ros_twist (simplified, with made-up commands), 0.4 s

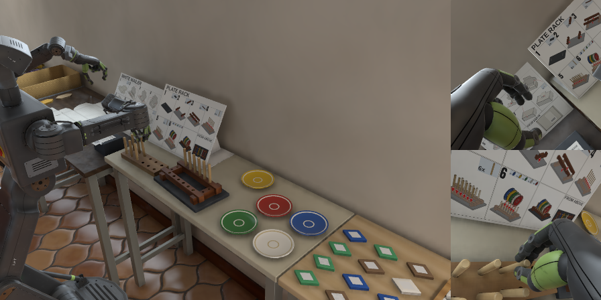R 515 39 116, 0 1 -100, 88 -47 -1, 5, tips 16 35 125, 23 54 125, 6 56 126, -10 40 62, -21 39 57. L 480 291 346, 17 -5 -98, -95 25 -18, 44, tips 15 -17 124, 24 -76 126, 6 -76 125, -10 -40 66, -22 -39 59. Base. Camera -357 -1463 998, 59 64 -49, 72 -69 -3

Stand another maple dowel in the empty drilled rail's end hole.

right_twist: {linear: {x: -0.019, y: -0.143, z: 0.102}, angular: {x: -0.01, y: -0.02, z: 0.15}}
right_gripper: {position: 0.000}
right_thumb: {thumb_x: 0.000, thumb_y: 0.000, thumb_z: 0.000}
right_index: {index_x: 0.000, index_y: 0.000, index_z: 0.000}
right_middle: {middle_x: 0.000, middle_y: 0.000, middle_z: 0.000}
right_ring: {ring_x: 0.000, ring_y: 0.000, ring_z: 0.000}
right_little: {little_x: -0.003, little_y: 0.003, little_z: -0.002}
left_twist: {linear: {x: 0.000, y: -0.001, z: 0.000}, angular: {x: 0.00, y: 0.00, z: 0.00}}
left_gripper: {position: 0.044}
left_thumb: {thumb_x: 0.000, thumb_y: 0.000, thumb_z: 0.000}
left_index: {index_x: 0.000, index_y: 0.000, index_z: 0.000}
left_middle: {middle_x: 0.000, middle_y: 0.000, middle_z: 0.000}
left_ring: {ring_x: 0.000, ring_y: 0.000, ring_z: 0.000}
left_little: {little_x: 0.000, little_y: 0.000, little_z: 0.000}
cmd_vel: {linear: {x: 0.000, y: 0.000}, angular: {z: 0.000}}
